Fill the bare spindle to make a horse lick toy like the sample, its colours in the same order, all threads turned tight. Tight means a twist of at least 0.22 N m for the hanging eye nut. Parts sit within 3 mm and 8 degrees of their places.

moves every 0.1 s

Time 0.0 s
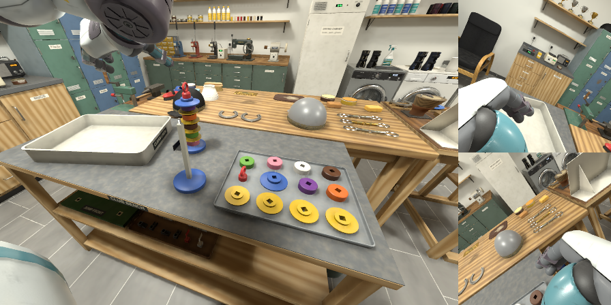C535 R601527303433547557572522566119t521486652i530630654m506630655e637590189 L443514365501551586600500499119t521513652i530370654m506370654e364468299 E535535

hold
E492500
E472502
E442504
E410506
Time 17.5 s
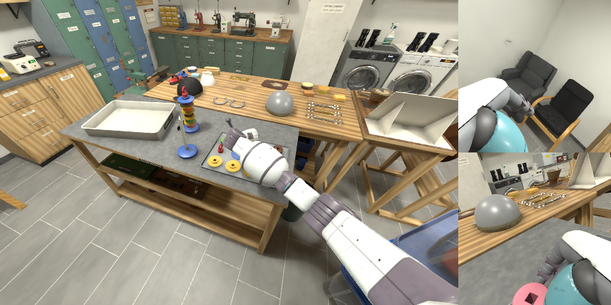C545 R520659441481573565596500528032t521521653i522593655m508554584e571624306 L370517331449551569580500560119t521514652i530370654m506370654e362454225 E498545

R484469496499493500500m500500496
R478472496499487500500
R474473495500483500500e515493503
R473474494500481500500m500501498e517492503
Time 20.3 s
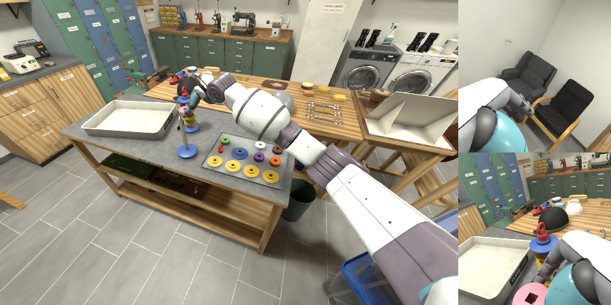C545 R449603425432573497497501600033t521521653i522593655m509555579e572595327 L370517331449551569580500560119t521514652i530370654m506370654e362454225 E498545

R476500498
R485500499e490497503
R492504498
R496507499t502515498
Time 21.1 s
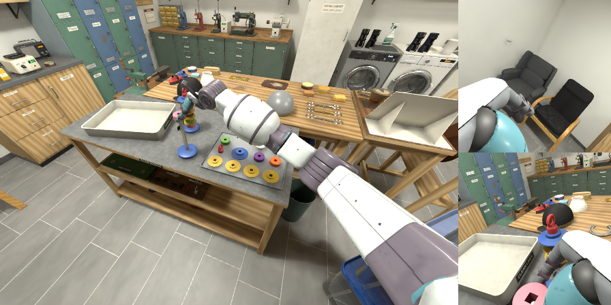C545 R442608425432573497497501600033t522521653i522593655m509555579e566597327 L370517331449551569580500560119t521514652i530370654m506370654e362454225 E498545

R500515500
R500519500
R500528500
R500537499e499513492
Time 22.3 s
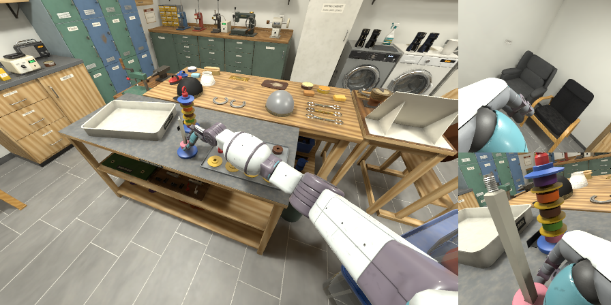C545 R442655425431573497497501600033t522521653i522593655m509555579e561613317 L370517331449551569580500560119t521514652i530370654m506370654e362454225 E498545

R500518500
R500511500
R500505500
hold
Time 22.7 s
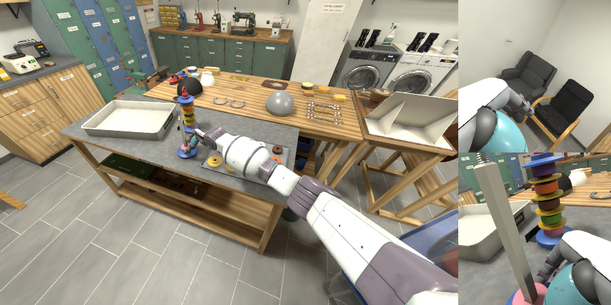C545 R442660425431573498497501600033t522521653i522593655m509555579e559615316 L370517331449551569580500560119t521514652i530370654m506370654e362454225 E498545

hold
hold
Rt502514499i501489499
Rt501504501i500501501m500500502
Rt501491503i500516502m500499507
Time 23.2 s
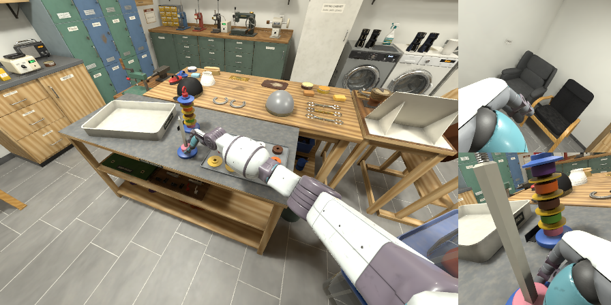C545 R442660425431573498497501600033t522521653i521594655m509555579e559615316 L370517331449551569580500560119t521514652i530370654m506370654e362454225 E498545

Rt500476501i499531499m500499511
Rt499468498i500528498m500500511
Rt499475496i500518496m500500508
Rt500486497i501508498
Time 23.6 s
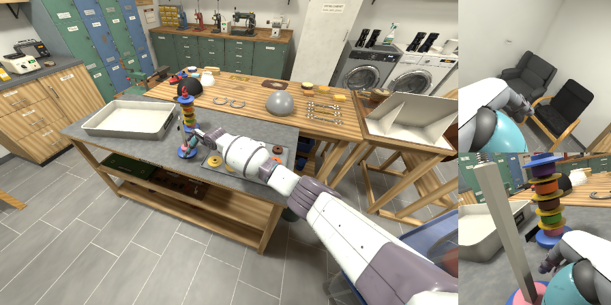C545 R442660425431573498497501600077t521492653i521625654m509554591e559615316 L370517331449551569580500560119t521513652i530370654m506370654e362454225 E498545

hold
hold
R507492500t500505501i500493502
R515484501t500508501i500489502e518493503
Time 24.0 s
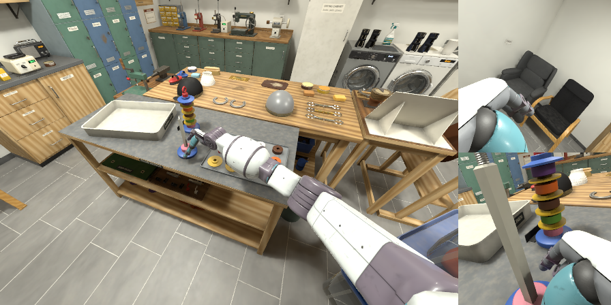C545 R443659425432573498497501600083t522488652i522628653m509554593e560615316 L370517331449551569580500560119t521513652i530370654m506370654e362454225 E498545

R524476502t500511501i500487501
R529472499t500511500i500488500
R532476489499503499500t499511500i499490500
R532483479499507498500t499511500i499490500
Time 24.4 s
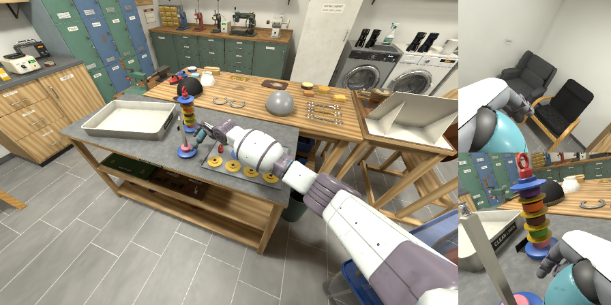C545 R454648423432573499500501600060t522502653i522611655m509554593e573613315 L370517331449551569580500560119t521514652i530370654m506370654e362454225 E498545

R533496471500510497500t500510499i500489494
R536504468500512496500t501510495i502489488e534519473
R539509468499513496500t502511488i503490484e532517472
R541509473499513496500t502511483i503491486
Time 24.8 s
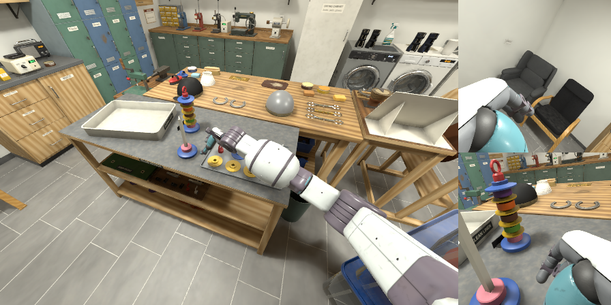C545 R468648412436576508514501599042t522514651i523597646m509554593e587620304 L370517331449551569580500560119t521513652i530370654m506370654e362454225 E498545

R541512478499512495500t501506488i501497492
R539514483499511495500t501504491i501498497
R530512489500508497500t500503496e516506483
R520509494500506498500t500505497i500496499m500500498e511503490
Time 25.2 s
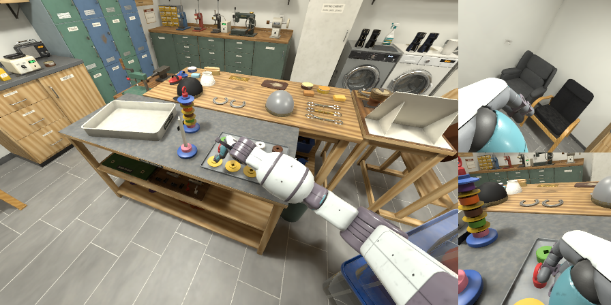C545 R486653404443580519532500595029t524524634i525591635m509554593e596625294 L370517332449551569580500560119t521513652i530370654m506370654e362454225 E498545

R510505497t500501499i500499500m500501500
Rt500500501i500498500m500500499
Rt501504499i501496499m500500497
Rt500500499i500501500m500500501
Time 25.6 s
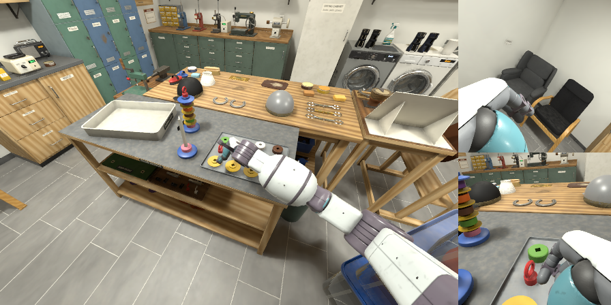C545 R489654403445581520535500594025t524526634i525588635m509554591e598626292 L370517331449551569580500560119t521513652i530370654m506370654e362454225 E498545

Rt500500499
hold
Rt500499501
hold
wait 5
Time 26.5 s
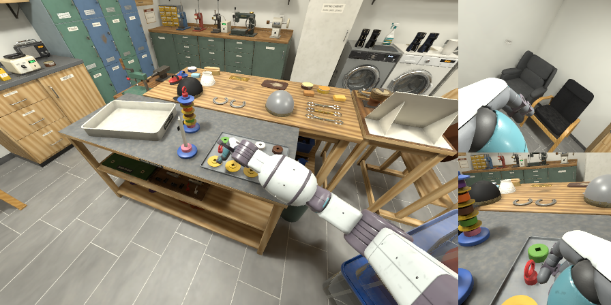C545 R489654403445581520534500594026t524526633i525590635m508555593e598626293 L370517331449551569580500560119t521514652i530370654m506370654e362454225 E498545

R494506503
R487512505
R482516506
R482517506
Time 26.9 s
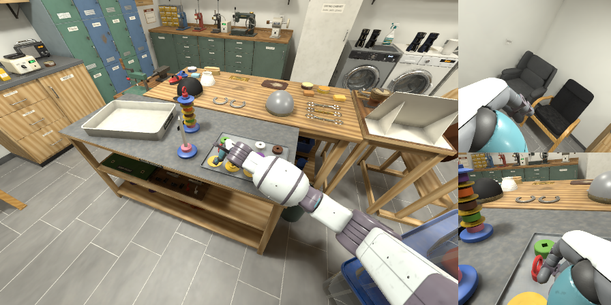C545 R484659405445581520534500594026t524526633i525590635m508555593e593627294 L370517331449551569580500560119t521514652i530370654m506370654e362454225 E498545

R486516505
R491513503
R495512502
R496512501e495502500
